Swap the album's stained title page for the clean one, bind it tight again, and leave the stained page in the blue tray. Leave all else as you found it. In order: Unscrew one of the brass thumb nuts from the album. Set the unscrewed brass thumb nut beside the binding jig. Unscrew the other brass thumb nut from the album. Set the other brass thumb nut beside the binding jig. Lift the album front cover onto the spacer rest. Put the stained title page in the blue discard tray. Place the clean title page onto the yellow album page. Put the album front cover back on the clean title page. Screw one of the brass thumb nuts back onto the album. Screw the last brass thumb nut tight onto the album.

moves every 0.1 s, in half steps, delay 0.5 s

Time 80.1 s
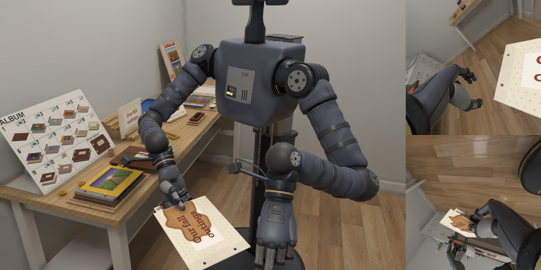C523 R489626414554502416499600502000t515541624i522552625m507552624r490543556l478542551e446612527 L538629374500600501521499598049t515485625i523421626m506421625r490460566l479461560e610616435

B503500567
B503500563
Ri496484492m499484491 B503500558
L498500500 B503500552
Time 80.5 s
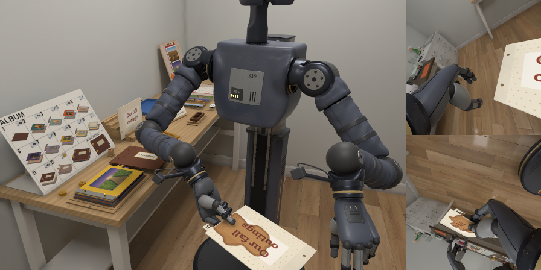C523 R519626401572502431498600502000t515541624i522552625m507552624r490543556l478542551e450612501 L576629375500600501497499600049t515485625i523421626m506421625r490460566l479461560e631616450

R498500500i496487494 B502500546
Ri494494498m499481489 B502500540
B502500534
Rt506536479i494489495 B502500528
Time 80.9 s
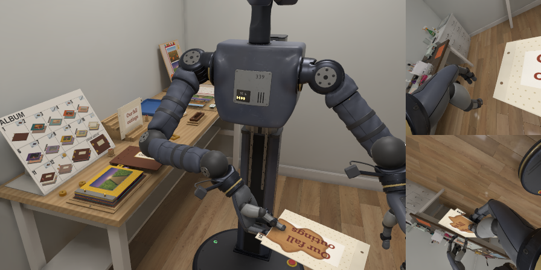C523 R546626397585502447498600501000t514541624i523552625m505552625r490543556l478542551e458612481 L607629382500600500477499597049t515485625i523421626m506421625r490460566l479461560e646616467

R498500500t505534480i494482491m500483490 L498500500 B501500521
Ri495480490m500483491 B501500514
R496498501i494483492 L496498499 B500500507
Rt506535480i494490496m499480489 B498500500
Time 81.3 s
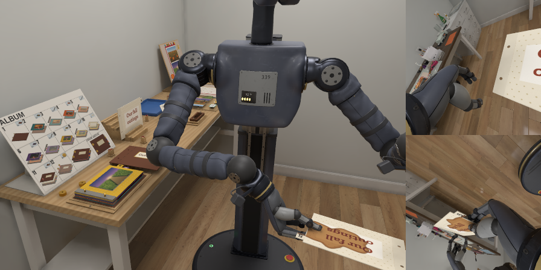C523 R565626397591502459498600501000t514542623i526553626m505553625r490543556l478542551e465612470 L627629391500600500464499593049t515485625i523421626m506421625r490460566l479461560e653616479

Ri494487494m498479487 B492500490
Ri494489495 B484500478
R499498504t506534480i494484492 L499498504500502500500 B475501466
Ri495482491m499481488 L497496505 B467501455
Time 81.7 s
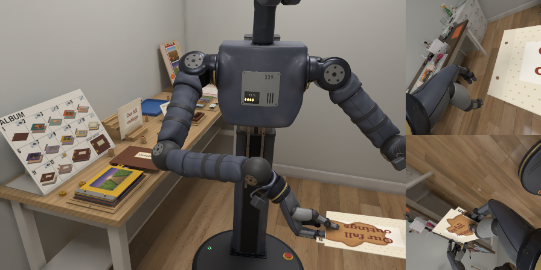C523 R573626398593502464498600501000t514542623i526551625m506554626r490543556l478542551e468612465 L635629395499600500459499591049t515485625i523421626m506421625r490460566l479461560e656616483

B460502447
B454503440
R500498502i496481490m500482490 L500498500 B449503433
L500498502 B444504429
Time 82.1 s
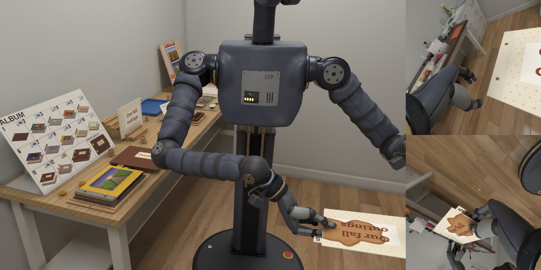C523 R568626401592502461498600501000t514543623i525553626m506553626r490543556l478542551e466612476 L631630396499600501462499592049t515485625i523421626m506421625r490460566l479461560e654616484

R500498502498502500500 B440505424
L500500502 B437505422
B437505422
L502500500 B437505422
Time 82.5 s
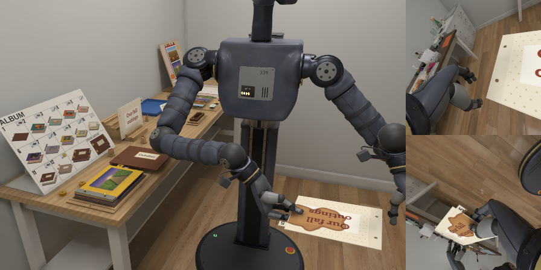C523 R550626418584502446498600501000t514543623i523553626m505553625r490543556l478542551e462612510 L611629403500600501478499598049t515485625i523421626m506421625r490460566l479461560e648616485

B438505424
B440505428
B444504432
B449504439
